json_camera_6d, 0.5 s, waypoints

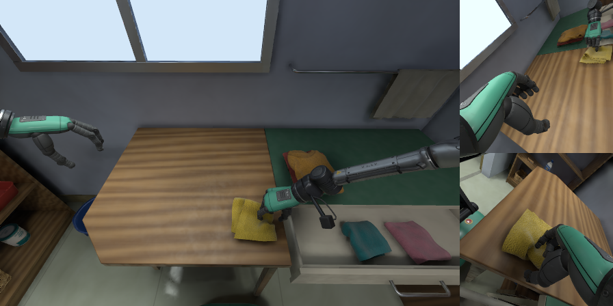R 134 213 600, -4 71 70, -100 -6 0, 32, tips 15 14 124, 15 79 125, 6 44 75, -10 40 66, -21 39 59. L -376 4 474, 26 69 68, -73 60 -32, 60, tips 15 -9 125, 21 -84 125, 4 -84 125, -13 -84 121, -28 -87 109. Base. Head 0 41. Camera 1377, 0 -71 -70
{"right": {"position": [0.134, 0.213, 0.600], "rotation": [-0.040, 0.703, -0.710, -0.998, -0.058, -0.001], "gripper": 0.032, "thumb": [0.015, 0.014, 0.124], "index": [0.015, 0.079, 0.125], "middle": [0.006, 0.044, 0.075], "ring": [-0.010, 0.040, 0.066], "little": [-0.021, 0.039, 0.059]}, "left": {"position": [-0.376, 0.004, 0.474], "rotation": [0.629, 0.417, -0.656, -0.734, 0.597, -0.324], "gripper": 0.060, "thumb": [0.015, -0.009, 0.125], "index": [0.021, -0.084, 0.125], "middle": [0.004, -0.084, 0.125], "ring": [-0.013, -0.084, 0.121], "little": [-0.028, -0.087, 0.109]}, "base": [0.000, 0.000, 0.000], "head": [-0.001, 0.720]}

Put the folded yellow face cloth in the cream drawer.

{"right": {"position": [0.178, 0.220, 0.596], "rotation": [-0.038, 0.700, -0.713, -0.999, -0.052, 0.002], "gripper": 0.031, "thumb": [0.015, 0.014, 0.124], "index": [0.016, 0.076, 0.125], "middle": [0.006, 0.044, 0.074], "ring": [-0.011, 0.040, 0.066], "little": [-0.021, 0.039, 0.059]}, "left": {"position": [-0.376, 0.003, 0.475], "rotation": [0.629, 0.417, -0.656, -0.734, 0.596, -0.325], "gripper": 0.060, "thumb": [0.015, -0.010, 0.125], "index": [0.021, -0.084, 0.125], "middle": [0.004, -0.084, 0.125], "ring": [-0.013, -0.084, 0.121], "little": [-0.028, -0.086, 0.109]}, "base": [0.000, 0.000, 0.000], "head": [-0.002, 0.720]}
